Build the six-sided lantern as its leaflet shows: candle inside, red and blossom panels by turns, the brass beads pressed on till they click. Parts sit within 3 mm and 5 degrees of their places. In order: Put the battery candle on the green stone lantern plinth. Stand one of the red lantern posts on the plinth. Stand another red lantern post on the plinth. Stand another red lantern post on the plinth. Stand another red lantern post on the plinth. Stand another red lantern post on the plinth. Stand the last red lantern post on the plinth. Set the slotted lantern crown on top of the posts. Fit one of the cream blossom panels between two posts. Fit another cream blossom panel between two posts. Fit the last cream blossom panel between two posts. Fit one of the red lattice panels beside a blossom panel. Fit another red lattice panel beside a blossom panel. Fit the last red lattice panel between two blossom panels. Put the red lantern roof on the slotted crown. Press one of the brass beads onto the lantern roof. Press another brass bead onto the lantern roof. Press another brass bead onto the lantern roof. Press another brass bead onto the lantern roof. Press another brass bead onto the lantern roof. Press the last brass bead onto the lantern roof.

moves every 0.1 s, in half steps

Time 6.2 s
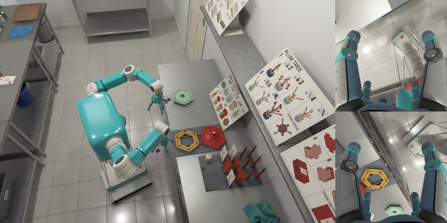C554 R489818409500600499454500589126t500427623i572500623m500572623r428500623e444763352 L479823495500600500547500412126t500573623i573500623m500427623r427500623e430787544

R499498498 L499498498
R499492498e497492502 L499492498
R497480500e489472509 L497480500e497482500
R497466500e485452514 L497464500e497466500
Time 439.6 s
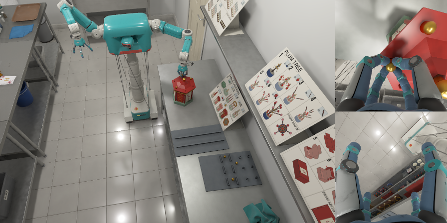C554 R321795619500600501599500517126t500427623i572500623m500572623r428500623e289732683 L532846599500600500591500459010t500511621i512500621m500488621r489500621e542794671

L498512504
L500512503
L500510500
L500510500
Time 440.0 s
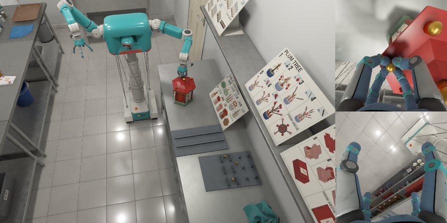C554 R321795619500600501599500517126t500427623i572500623m500572623r428500623e289732683 L531849599500600500591500459010t500511621i512500621m500488621r489500621e542795671

L501516502t500472477i461500460m500540458r538500463
L501520502t500469473i459500453m500542451r541500456
L501524502t500467469i458500447m500543445r542500450
L501526502t500467467i458500448m500543446r542500447
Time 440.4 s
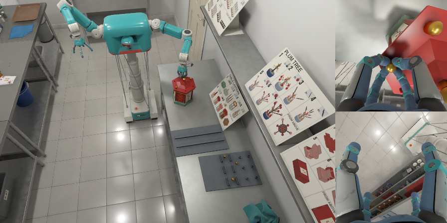C554 R321795620500600501599500517126t500427623i572500623m500572623r428500623e289732683 L531849599500600499591499459009t500511620i512500620m500489620r489500621e542795671

L501528504m500543447
L502530503i458500449
L502530503
hold
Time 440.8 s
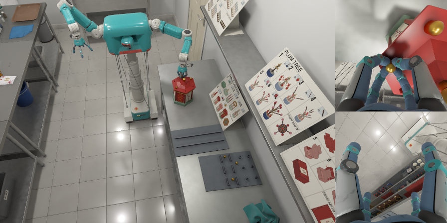C554 R321795620500600501599500517126t500427623i572500623m500572623r428500623e289732683 L531849599500600499591499459009t500511620i512500620m500488620r489500620e542796671

L502530503
hold
hold
L502516503503498500500t500481487i471500479m500529478r528500479
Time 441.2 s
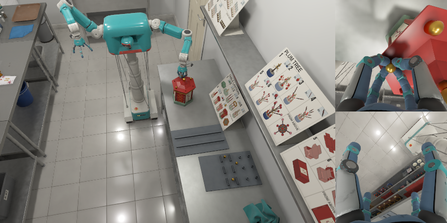C554 R321795620500600500599500517126t500427623i572500623m500572623r428500623e289732683 L531849599500600499591499459009t500511620i512500620m500488620r489500620e542796671

L502502503t500500501i499500500m500501500r501500500
L501502502503496500500t500501500i501500500m500499500r499500500
L501502502t500502500i502500500m500498500r498500500
L500500503500498500500t500503499i502500499m500498499r498500499
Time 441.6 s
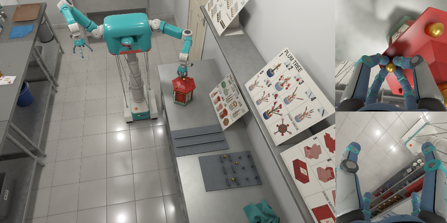C554 R321795619500600501599500517126t500427623i572500623m500572623r428500623e289732683 L532849599500600500592500461015t500514621i514500621m500485621r486500621e542795671

L500494503500498500500i502500499m500498499r498500499
L501470502500500500500t500502500m500498500
L504444505500504500500r499500500
L527440522500502500500i501500501m500498501r498500501
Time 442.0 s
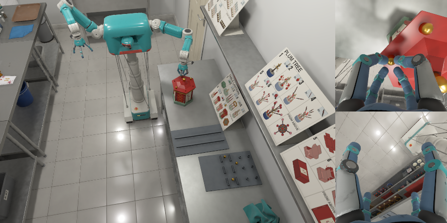C554 R321795619500600501599500517126t500427623i572500623m500572623r428500623e290732683 L533842600500600500592500460019t500516621i516500620m500484621r485500620e542793671

L551456544500496500500t500503501i503500502m500496501r496500502
L569478558500494500500t500504502i505500503m500496502r495500502
L573498562500492500500t500505502m500496502r495500502
L574508564501492502500i504500501m500497501
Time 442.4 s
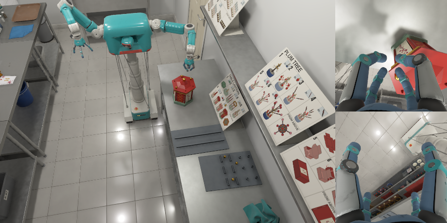C554 R321795619500600501599500517126t500427623i572500623m500572623r428500623e290732683 L548838613500600500594500466027t500520622i520500623m500480623r480500623e547788683

L574508564501492502500t500503501
L576508563500490500500
L577510564500490500500m500499500r499500500
L574510564502492499500
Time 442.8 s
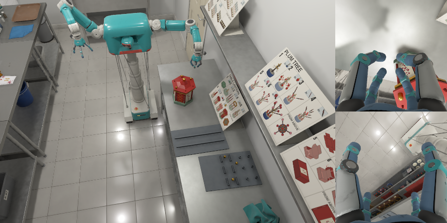C554 R321795619500600501599500517126t500427623i572500623m500572623r428500623e290732683 L565841627499600500596501472030t500522623i522500623m500478623r478500623e550785696

L574508564502492499500
L576508563500490500500
L575510561500490500500
L571510559500492500500
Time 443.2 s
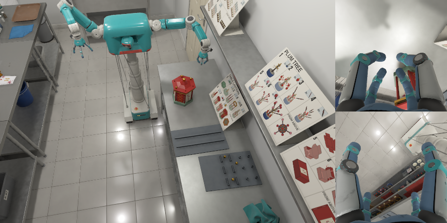C554 R321795619500600501599500517126t500427623i572500623m500572623r428500623e290732683 L579843639499600501598501478031t500522623i522500623m500478623r478500623e551783705

L563508555502494499500
R498498501 L551504544502494499500
L536504530500496500500
L519500515500498500500
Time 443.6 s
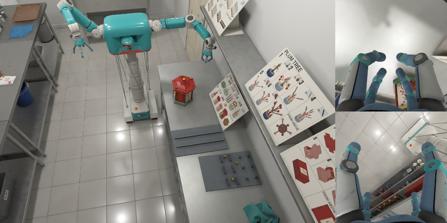C554 R321795619500600501599500517126t500427623i572500623m500572623r428500623e289732683 L591845649499600501598501482031t500522623i522500623m500478623r478500623e551782708

L505498506
hold
hold
L501498502
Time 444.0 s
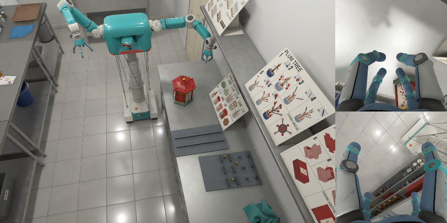C554 R321795619500600501599500517126t500427623i572500623m500572623r428500623e289732683 L591845650500600501598501482031t500522623i522500623m500478623r478500623e551782708

B502500499
B507500499
B512500499
B516500499
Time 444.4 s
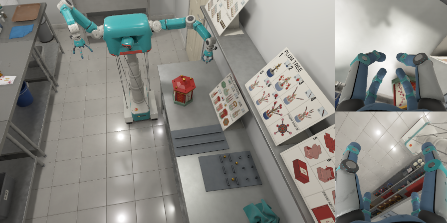C554 R322795616500600501599500517126t500427623i572500623m500572623r428500623e290732680 L592844646500600501598501482031t500522623i522500623m500478623r478500623e552782705

B521500499
B526500499
R502498499 B531500499
B536500499
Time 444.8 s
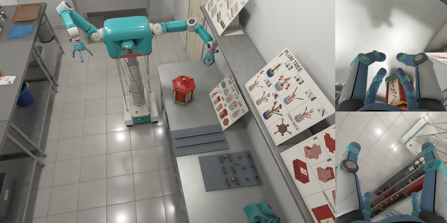C554 R324795604500600500599500517126t500427623i572500623m500572623r428500623e292732669 L594844634500600501598501482031t500522623i522500623m500478623r478500623e553782694

B540500498
B543500498
B547500498
B551500498
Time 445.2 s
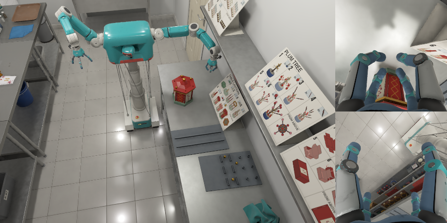C554 R327795584500600501599500517126t500427623i572500623m500572623r428500623e295732650 L597844614500600501598501482031t500522623i522500623m500478623r478500623e557782675

B555500498
B559500498
B560500499
B564499499
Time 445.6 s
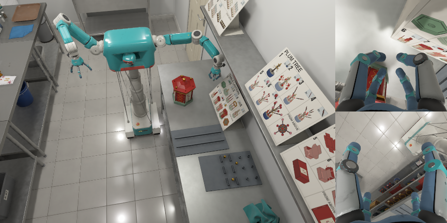C554 R331795558500600501599500516126t500427623i572500623m500572623r428500623e299732625 L602845587500600501598501482031t500522623i522500623m500478623r478500623e561782649

B566499499
B568500501
B569500502
B571500502
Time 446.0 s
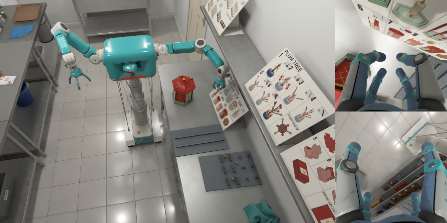C554 R335795532500600501599500516126t500427623i572500623m500572623r428500623e304732596 L606845560500600501598501481031t500522623i522500623m500478623r478500623e566782618

B572500501
B573500501
B573500501
B573500500
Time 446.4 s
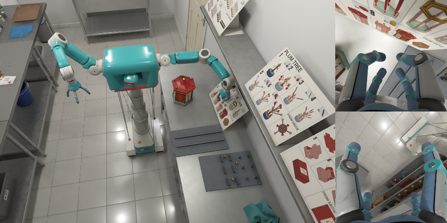C554 R341795496500600501599500516126t500427623i572500623m500572623r428500623e309732564 L611845523500600502598501481031t500522623i522500623m500478623r478500623e571782586

B572500500
B573500500
B572500499
B570500499
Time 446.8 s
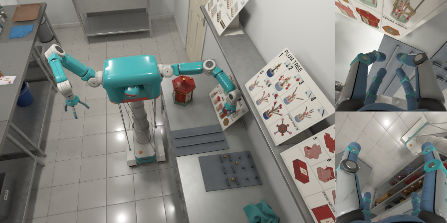C554 R345795468500600501599500516126t500427623i572500623m500572623r428500623e314732533 L616845496500600502598501481031t500522623i522500623m500478623r478500623e576782555

B569500499
B568500499
B566500498
B562500498
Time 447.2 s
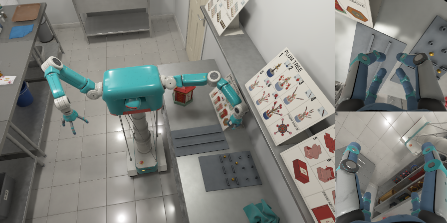C554 R350795439500600501599500516126t500427623i572500623m500572623r428500623e319732503 L621845466500600502598501481031t500522623i522500623m500478623r478500623e581782525

B559500498
B556499498
B553499498
B550499501
